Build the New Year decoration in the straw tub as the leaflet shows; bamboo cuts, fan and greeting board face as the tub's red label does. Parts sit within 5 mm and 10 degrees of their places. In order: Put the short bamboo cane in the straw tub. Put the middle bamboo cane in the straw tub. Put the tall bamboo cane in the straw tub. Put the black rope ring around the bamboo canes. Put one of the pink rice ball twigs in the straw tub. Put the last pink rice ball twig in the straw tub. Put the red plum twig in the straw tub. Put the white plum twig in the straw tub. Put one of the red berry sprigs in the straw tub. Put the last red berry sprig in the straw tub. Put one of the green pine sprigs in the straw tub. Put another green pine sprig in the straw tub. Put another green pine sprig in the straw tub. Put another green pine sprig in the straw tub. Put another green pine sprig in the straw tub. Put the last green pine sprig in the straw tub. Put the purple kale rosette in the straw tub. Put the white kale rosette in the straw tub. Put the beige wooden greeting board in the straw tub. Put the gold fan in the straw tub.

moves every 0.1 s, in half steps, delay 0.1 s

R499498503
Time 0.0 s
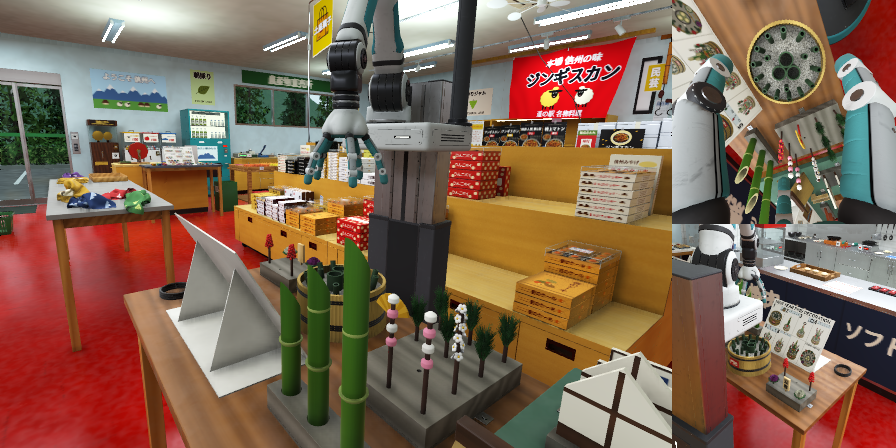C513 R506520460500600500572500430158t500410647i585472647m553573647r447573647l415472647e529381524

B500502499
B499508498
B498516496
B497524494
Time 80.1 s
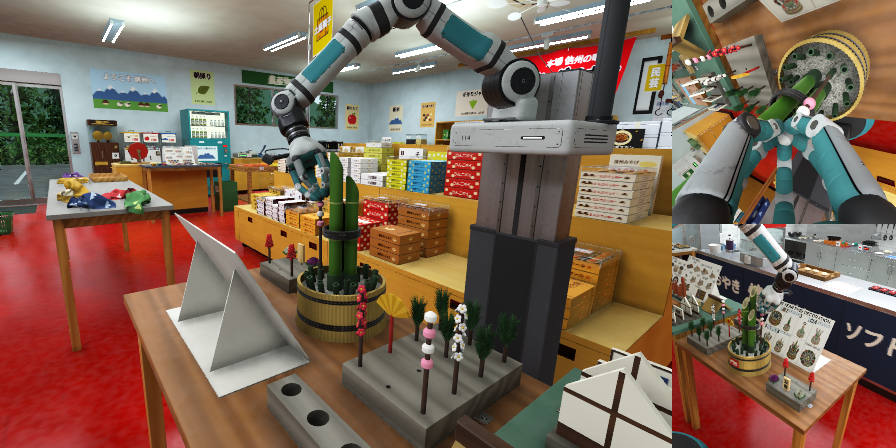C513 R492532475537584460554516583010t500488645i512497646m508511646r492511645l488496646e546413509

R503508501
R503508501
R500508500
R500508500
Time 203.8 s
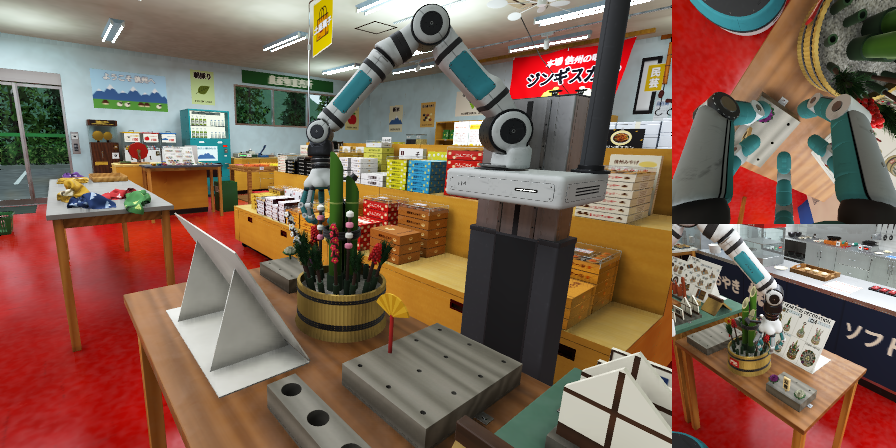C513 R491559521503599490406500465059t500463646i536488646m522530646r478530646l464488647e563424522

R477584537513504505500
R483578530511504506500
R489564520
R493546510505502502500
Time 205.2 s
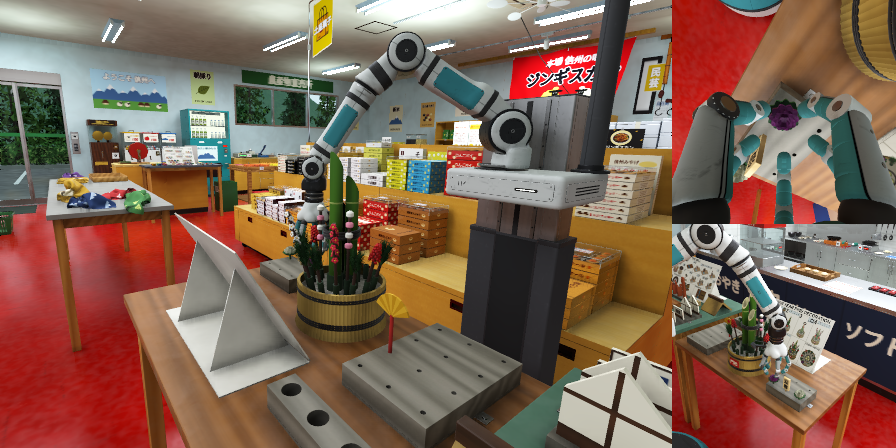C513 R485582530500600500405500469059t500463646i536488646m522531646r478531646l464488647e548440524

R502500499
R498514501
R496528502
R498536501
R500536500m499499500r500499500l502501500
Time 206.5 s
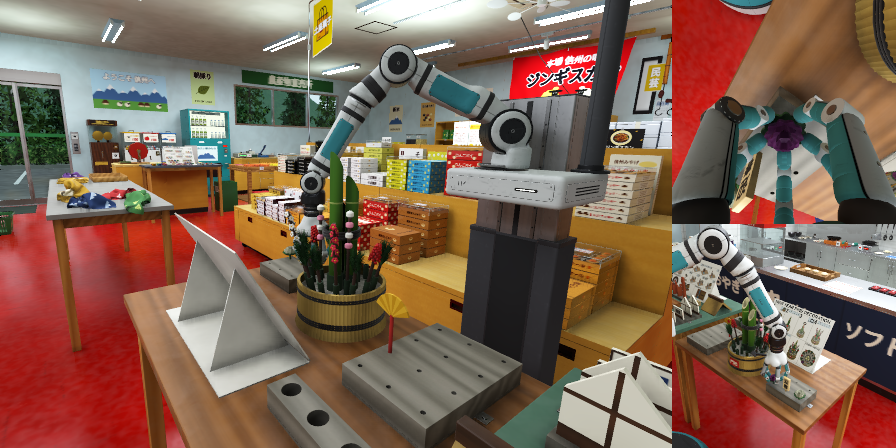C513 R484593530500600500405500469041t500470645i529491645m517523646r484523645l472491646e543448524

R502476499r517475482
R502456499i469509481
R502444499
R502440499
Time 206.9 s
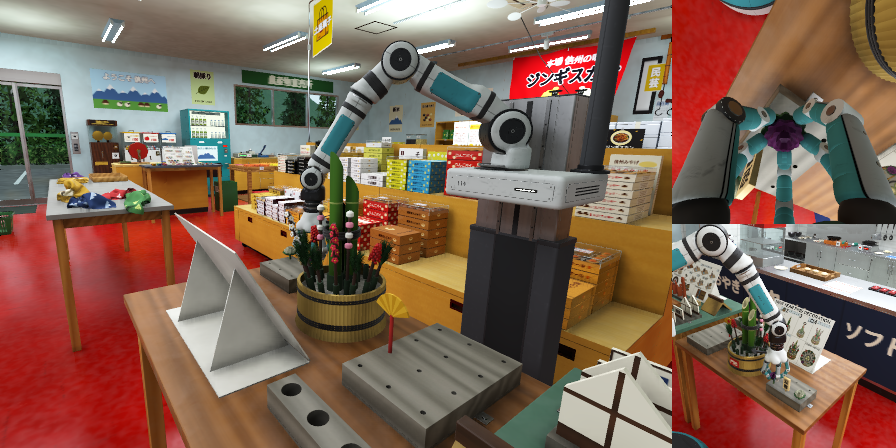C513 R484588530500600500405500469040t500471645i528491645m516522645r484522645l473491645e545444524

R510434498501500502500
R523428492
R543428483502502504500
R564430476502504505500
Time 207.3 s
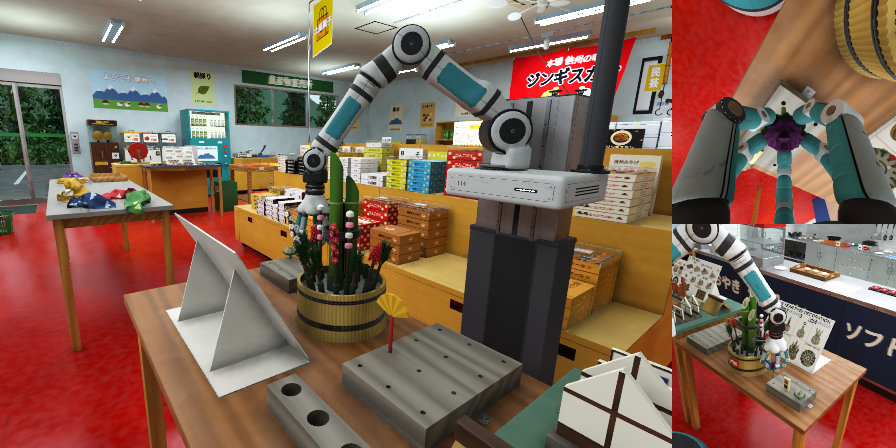C513 R486574529499600500405499469040t500471645i528491645m516522645r484522645l473491645e553434523

R577434472503504507500
R581440466501504508500
R581448457501504508500
R578456450501504508500
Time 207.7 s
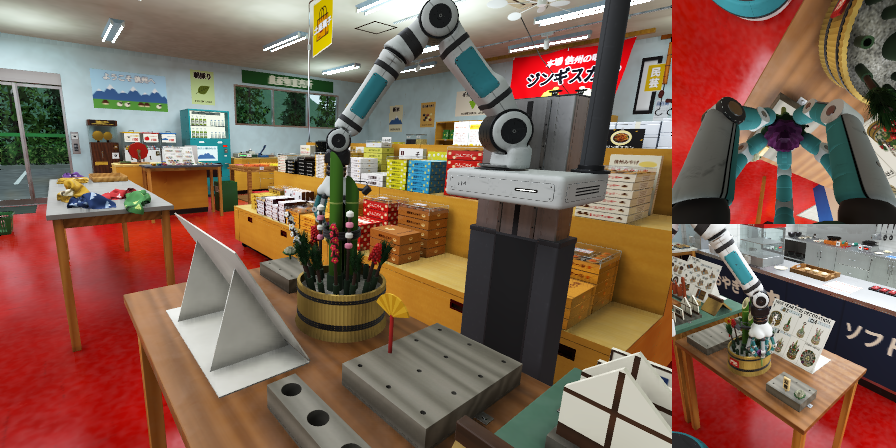C513 R501560523493600502404494471040t500471645i528491645m516522645r484522645l473491645e570418519

R572466437501502508500
R568476426499502507500i468508481m482474481
R560486418497502508500
R554490414497500508500
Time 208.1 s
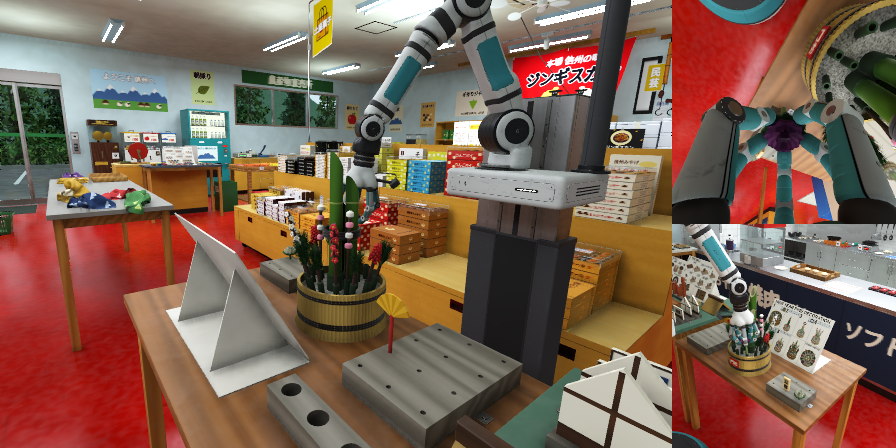C513 R517552509486599504404488473040t500471645i528491645m516522645r484522645l473491645e587409513

R552494411494498507500
R550498412494498507500
R543502415494500507500
R536508418492500506500
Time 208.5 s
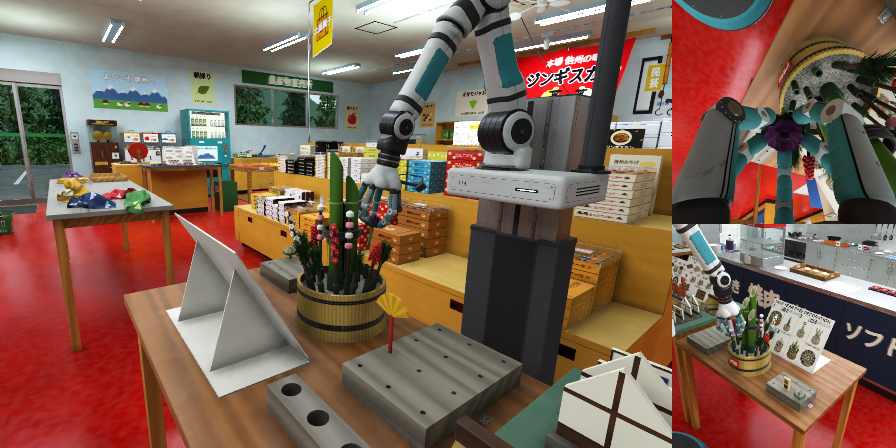C513 R529551489480598501405481473040t500471645i528491645m517522645r485522645l473491645e596406508

R521522436493498503500
R509534457495498502500
R496538477
R493534494r516475483
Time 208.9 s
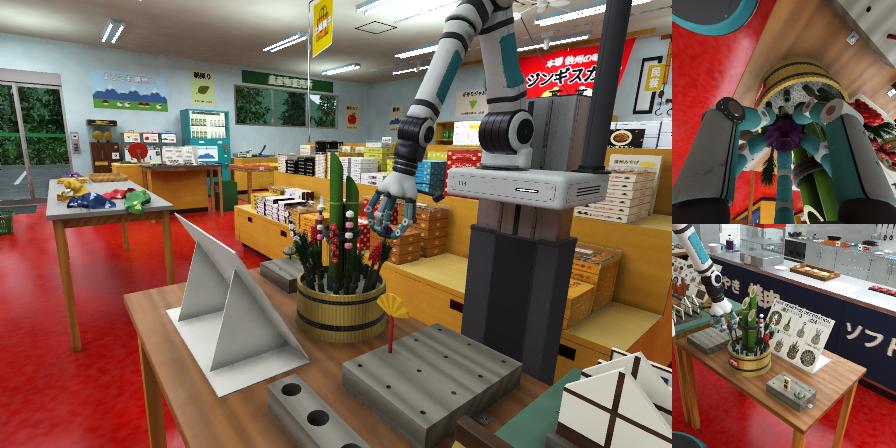C513 R534556475476597497406476474040t500471645i528491645m517522645r485522645l473491645e594408502

R496520502
hold
hold
hold
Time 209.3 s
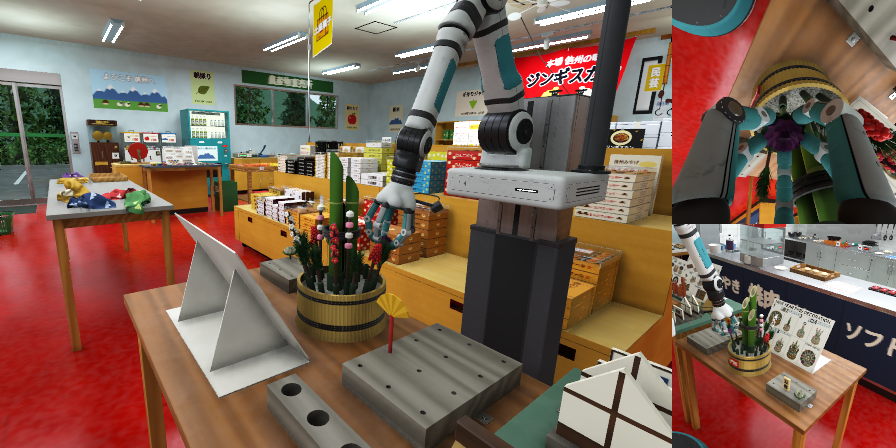C513 R533560474476597497406476474040t500471645i528491645m517522645r484522645l473491645e589410500

hold
R499498503
R498498505
hold
hold
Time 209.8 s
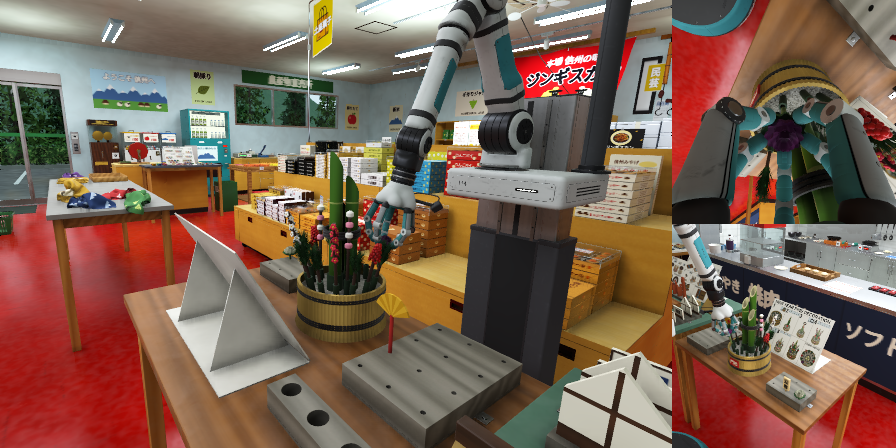C513 R533560474476597497406476474040t500471645i528491645m517522645r484522645l473491645e589410500

hold
R501500502i468507480r515474483l532510479
R501502502
R499506503
R497508503
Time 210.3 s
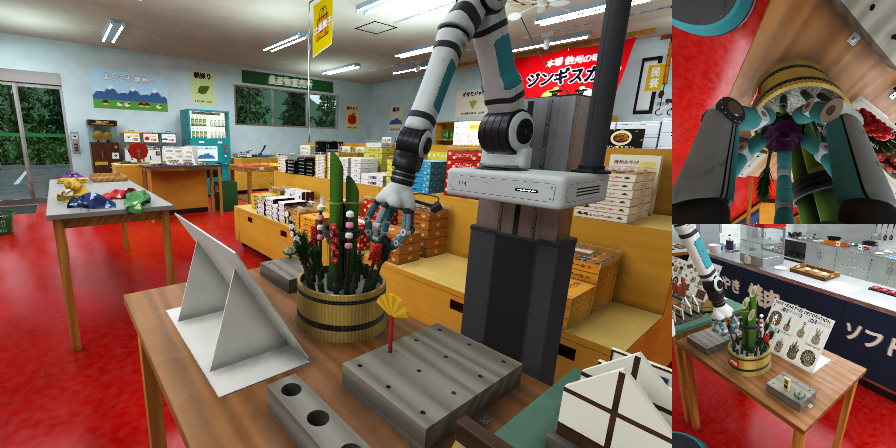C513 R533561474476597497406476474039t500471645i528491645m517522645r484522645l473491645e589410500

R496508502
R498510501
R499510503
R499508503
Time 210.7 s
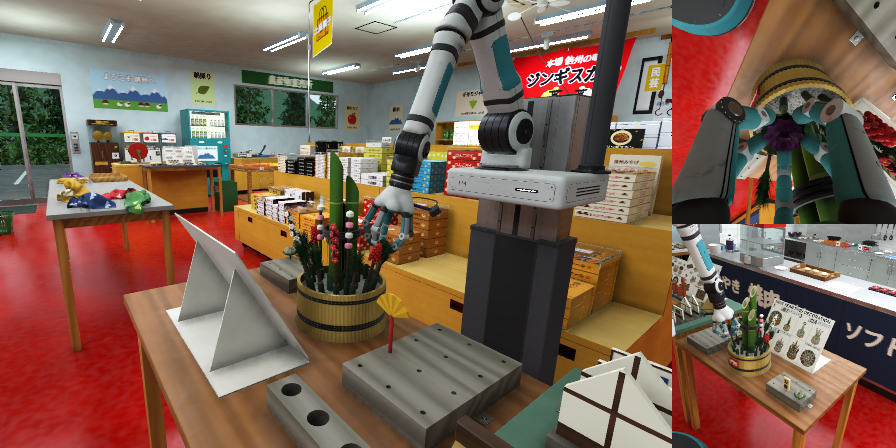C513 R532563474476597497406476474039t500471645i528491645m517522645r484522645l473491645e587411498

R499508503
R501510502
R501510502
R498508501
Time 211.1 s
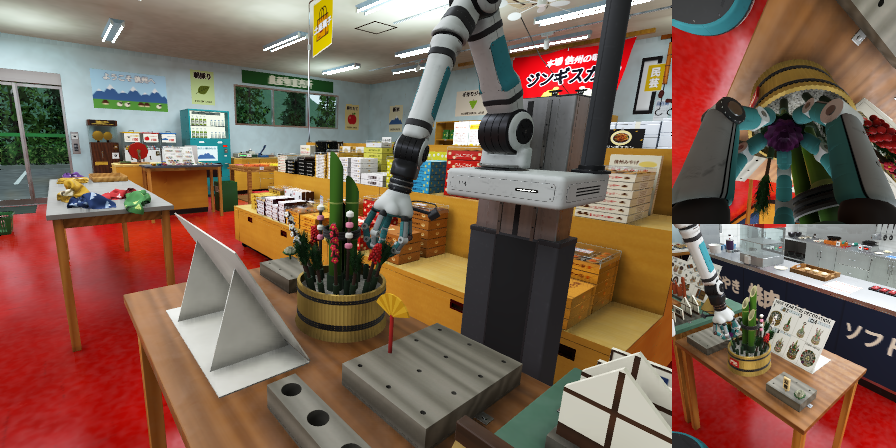C513 R531566474476597497406476474039t500471645i528491645m517522645r484522645l473491645e584412497

R498510501
R501510502
R501510502
R501510502
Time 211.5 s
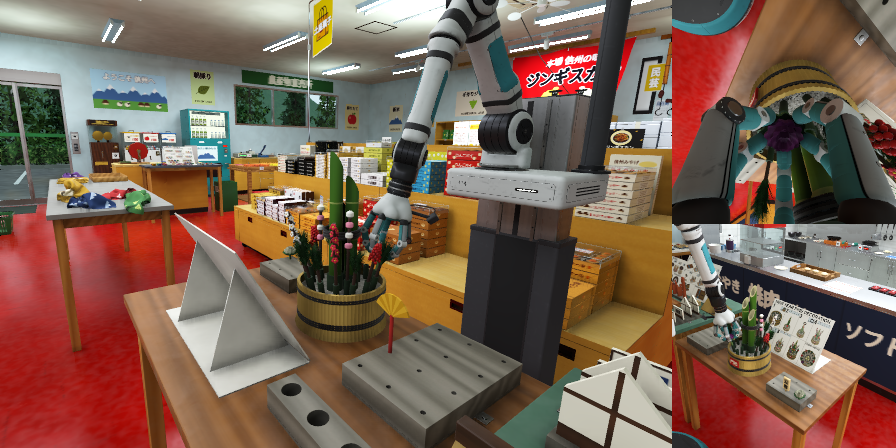C513 R531568474476597497406476474039t500471645i528491645m516522645r484522645l473491645e582414496

R499510503
R499510503
R501510502
R500508500r514475484l532510479
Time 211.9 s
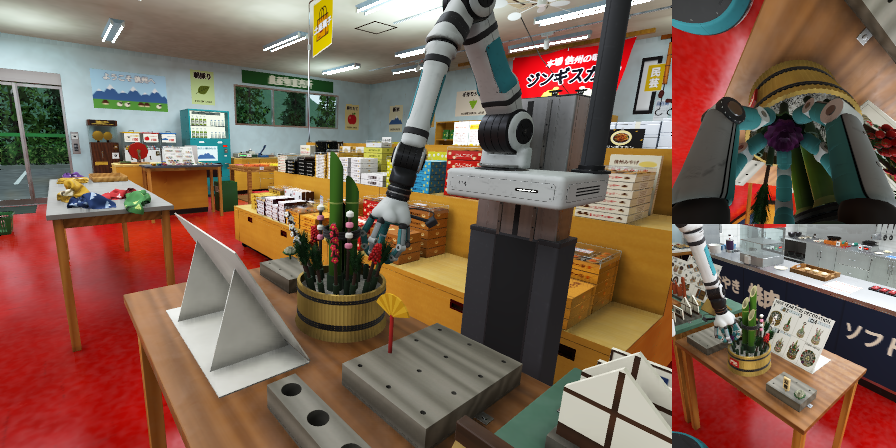C513 R530570474476597497406476474039t500471645i528491645m516522645r484522645l473491645e580415495

R501508502t500512494i482504491m491486492r508486493l518505491
R501506502t500501500i499500500m500499500r501500500l501500500
Rt500499500i501500500m501500500r500501500l499500500
Rm500501500
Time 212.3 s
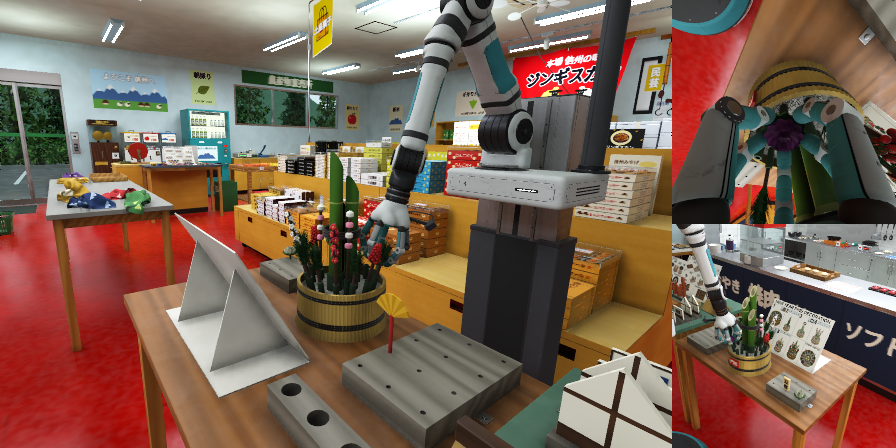C513 R530572474476597497406476474042t500470645i529490646m517523646r484523645l472490646e578416494

Rt500500499i500500499m500500499r500500499l500500499
Rt500500499
hold
Rr500499500
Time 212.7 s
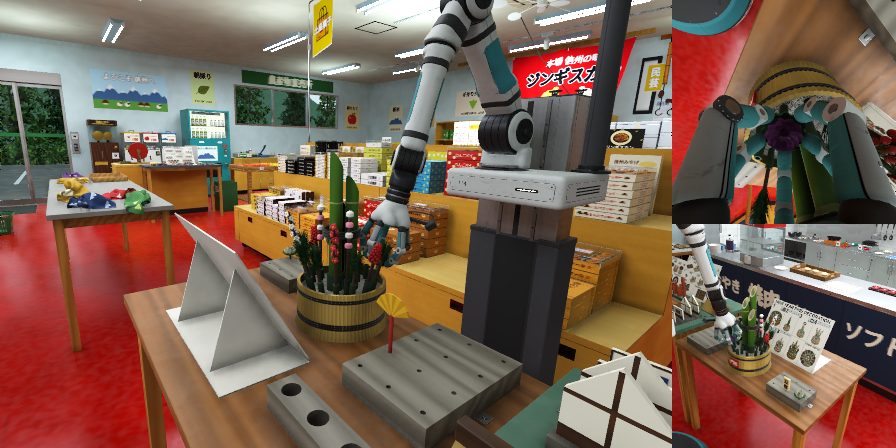C513 R530572474476597497406476474044t500469645i530490645m518524645r483524645l471490646e578416494

R502494504
R503488503
R505480502
R508476503t500499501i501500501m502502501r498502501l498499501
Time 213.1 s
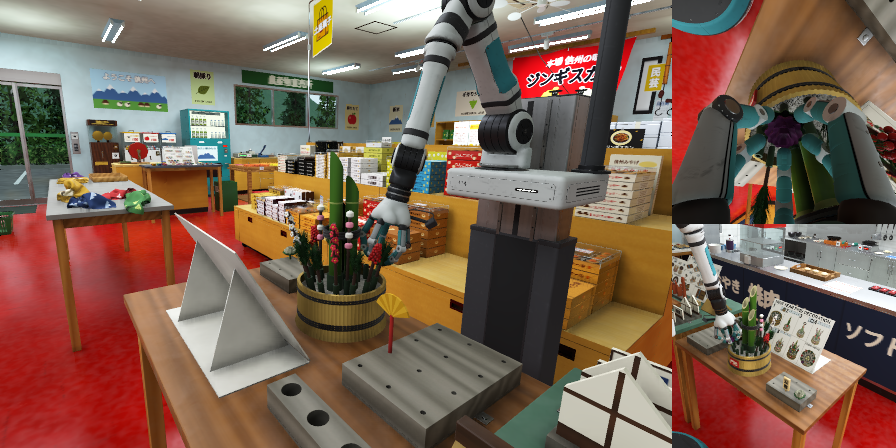C513 R530570474476597497406476474044t500469644i530490645m518524645r483524645l471490645e579416495

R508470503t500498501i502499501m502503501r497503501l497499501
R510462502t500497501m502504501r497504501
R512452503t500498501i502499501r498503501l498500501
R516440506m501502501
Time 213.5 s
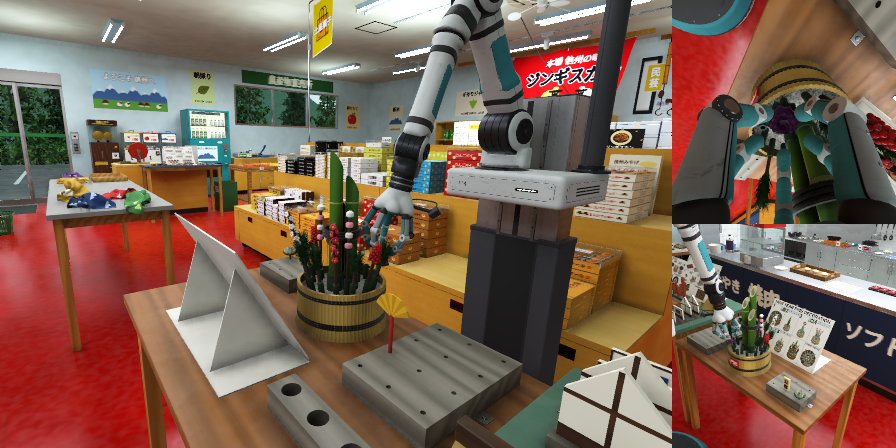C513 R532563474476597497406476474050t500467645i531490646m519527646r481526646l469489646e586412498

R512434517500502500500t500499501i501500501
R499440538501504497500l499500500
R481452559503508497500
R461464579505512496500
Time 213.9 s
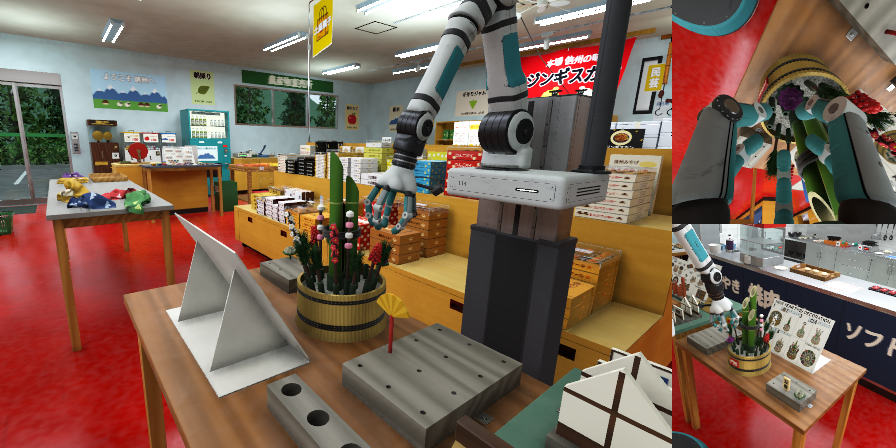C513 R533550480477597497406477476053t500466646i533489647m520528647r480527646l468490647e599406506

R445472586504514494500
R434478587504514494500
R428482583504514494500t500496500i504499500m502503500r498503500l497499500
R424488580502512495500
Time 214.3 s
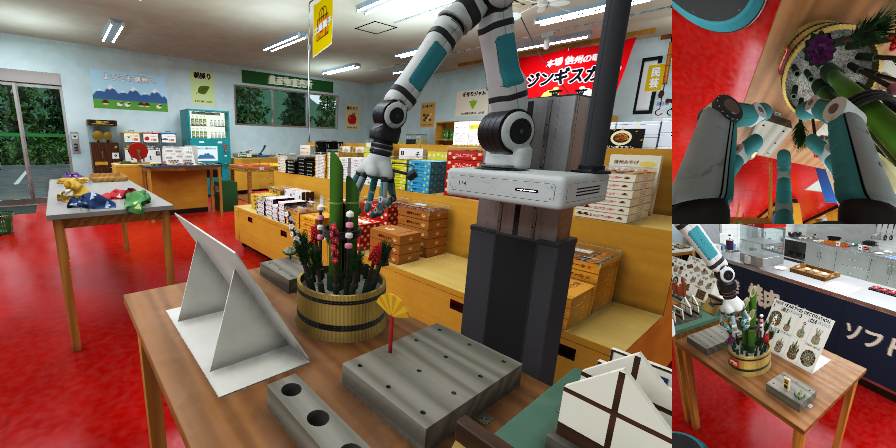C513 R521544498481598501403482485053t500466647i533489647m520528647r480527646l467489647e599405512

R422494579502512495500t500497500i503499500l497499500
R421500577501512493500m501501500
R421508577499512494500
R425518577499512494500
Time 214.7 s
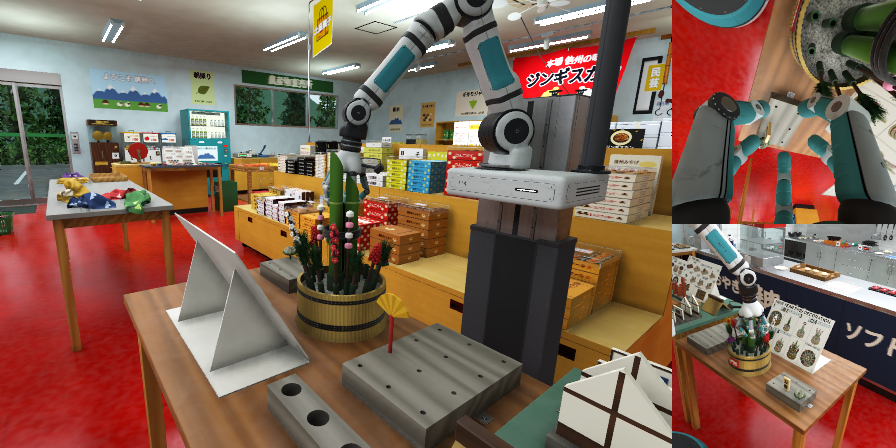C513 R503543515487599503401487494059t500462647i536488647m522531647r478530646l464488647e586409515

R429528576499512494500
R432538574500510496500
R434544573500510496500
R436548573499510494500
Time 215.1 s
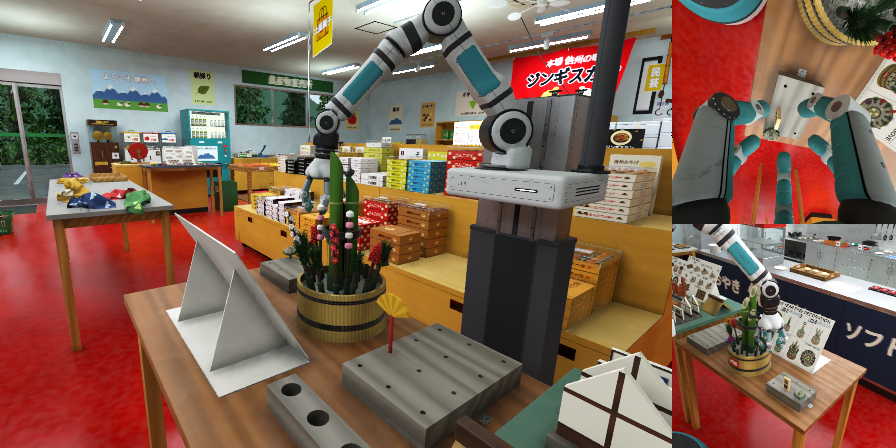C513 R488550531493600503400492502060t500462647i536488647m522531647r478530646l464488647e570418521

R438550572499508494500
R440552571498508496500
R443556567499510498500
R444560567498510496500
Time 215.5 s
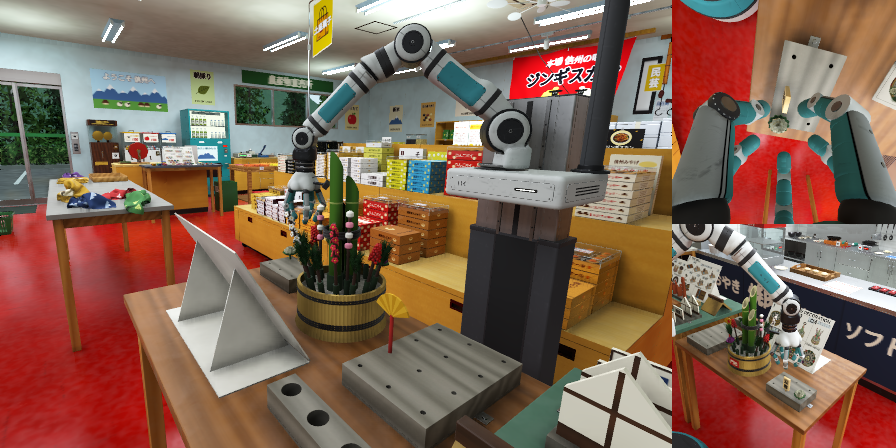C513 R473562547498600501400498509060t500462647i536488647m522531647r478530646l464488647e554433530

R452562559499508498500
R462564548500506500500
R475558533500504500500
R490548516
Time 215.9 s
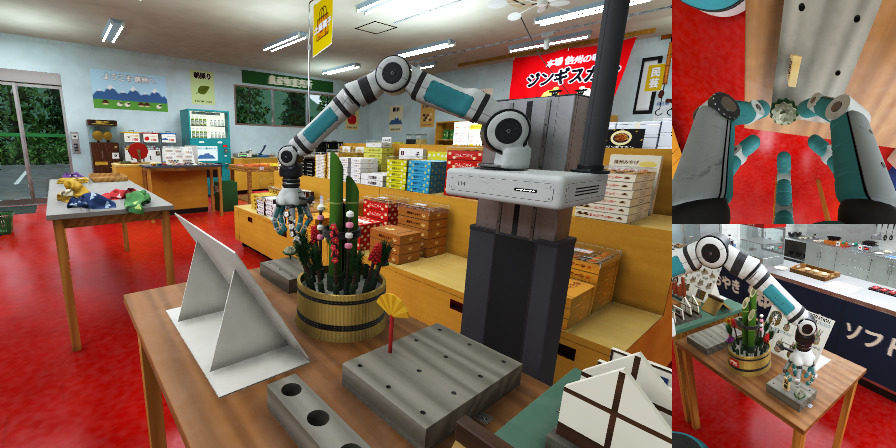C513 R463577559501600500401501515060t500462647i536488647m522531647r478530646l464488647e544452537

R498530505
hold
hold
R502498499
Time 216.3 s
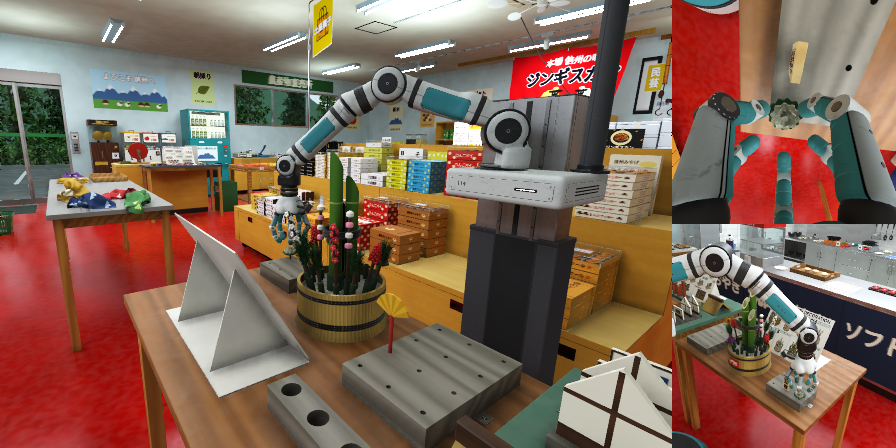C513 R462582560500600500401500515060t500462647i536488647m522531647r478530646l464488647e541458539

hold
R504506498
R505520496
R505532496
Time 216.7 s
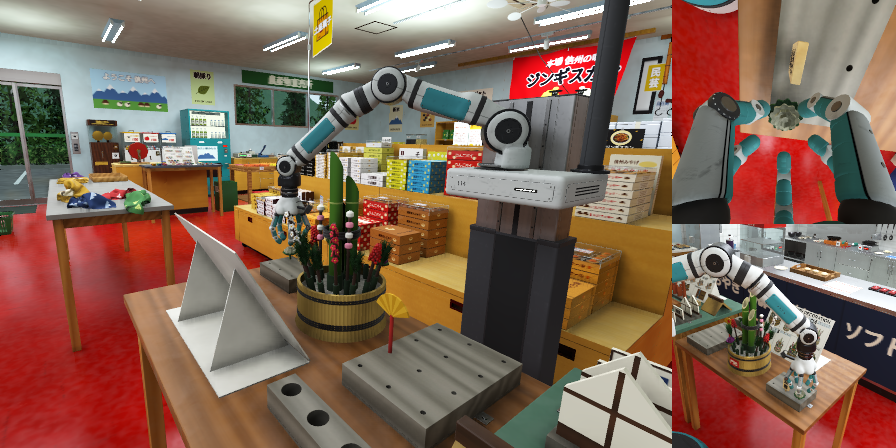C513 R462584560500600500401500515060t500462647i536488647m522531647r478530646l464488647e541459539

R501536497
R502534499t500504500i496501500m498497500r502498500l504501500
R503526501t500507500i493502500m496494500r504495500l507502500
R504514500t500510500i490503500m494492500r506492500l510503500
